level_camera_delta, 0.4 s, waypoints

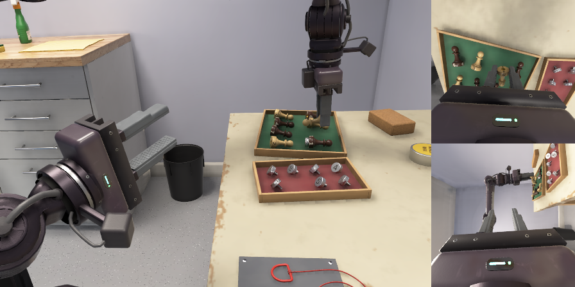R -79 169 411, 61 -16 78, 10 99 13, 38. L 226 290 724, 6 100 2, -6 2 -100, 26. Camera 350, -2 43 90, 100 5 0

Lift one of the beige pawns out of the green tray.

R500500500 L408444409494460511474
